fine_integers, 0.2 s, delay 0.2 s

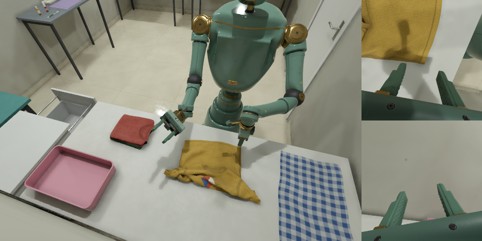R 728 -236 319, 95 -23 22, -31 -77 56, 56. L 496 113 105, 0 1 -100, -100 -1 0, 56. Base. Camera 1112 9 964, -58 -23 -78, -32 95 -3
72845,-23643,31857,16174,3035,18653,5584,49592,11296,10483,-22270,22067,100,5628,0,0,0

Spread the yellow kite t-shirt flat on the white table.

72744,-11992,36979,9050,11986,17491,5584,49607,11300,10489,-22270,22067,99,5628,-6,-2,0
